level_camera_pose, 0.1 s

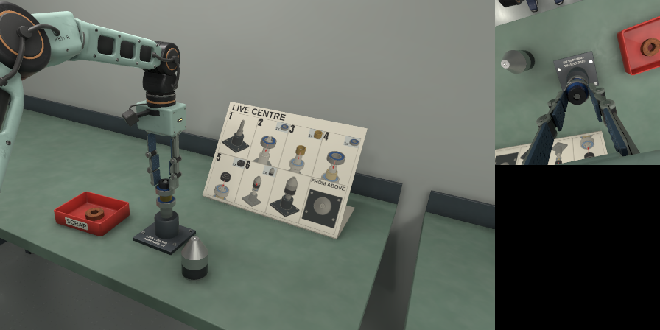R -175 418 839, 1 100 0, -90 1 43, 41. Base. Camera 582, 2 41 91, 100 -5 0
R456605460501600500410501543041 B500500500

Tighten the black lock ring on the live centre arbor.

R456605460501600500400501497041
